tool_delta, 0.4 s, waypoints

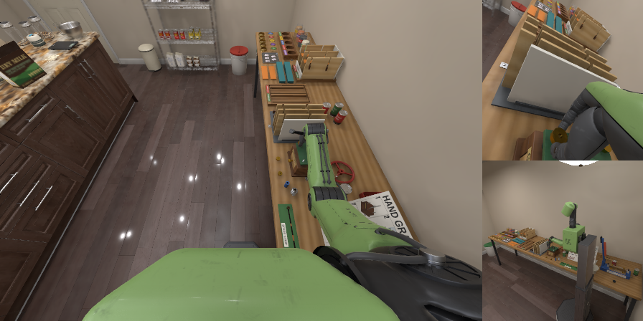R 314 666 530, 0 100 0, 40 0 92, 8, tips 15 30 124, 16 64 125, 7 44 64, -10 42 57. Base. Head 0 58. Camera 803, 0 85 53, 100 0 0

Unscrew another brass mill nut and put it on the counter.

R500499490500500500492t501509498i501488497m500501500r500500500 B500500500
